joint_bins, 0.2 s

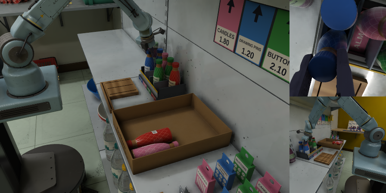R joints -14 46 -13 94 30 30 122, 674 88 164, 31 15 -94, 44 -90 0, 31. Torso joints 434. Camera 232 -980 641, 29 79 -54, 94 -35 -1

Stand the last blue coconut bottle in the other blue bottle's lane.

129 129 129 128 129 126 127 78 128
